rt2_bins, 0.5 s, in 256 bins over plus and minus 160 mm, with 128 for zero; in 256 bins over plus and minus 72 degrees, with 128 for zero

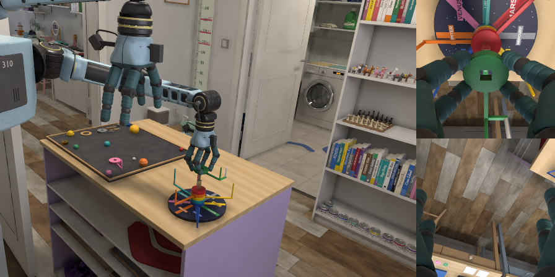R 562 -93 1219, 0 0 -100, 0 100 0, 112, tips 19 -66 131, 19 66 131, -19 66 131, -19 -66 131. L 589 306 927, 1 0 -100, 43 90 0, 28, tips 19 22 130, 19 -22 130, -19 -22 130, -19 23 130. Base. Camera 867 -644 1400, -25 90 -35, 95 30 9

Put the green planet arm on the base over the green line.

0 128 128 128 128 128 128 0 128 128 128 128 128 128 128 128 128 128 128 128 128 129 90 128 129 128 226 128 128 128 128 128 128 128 128 128 128 128 128 128 128 128
